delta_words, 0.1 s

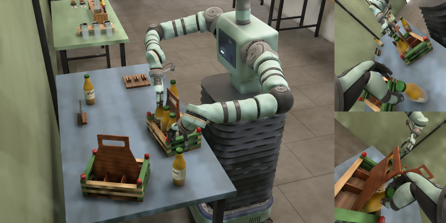R -38 855 1396, 1 100 -1, 5 -1 -100, 17, tips 13 23 104, 18 53 105, 3 53 105. L 37 823 1059, 0 100 0, 62 0 -78, 54, tips 12 -6 104, 18 -73 105, 3 -73 105. Base. Camera 1019, 0 54 84, 100 1 0

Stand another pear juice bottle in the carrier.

R left 1 down 1 close 15t501514496i499490497m500495499 L right 0 open 1t500500500i500500500m500500500
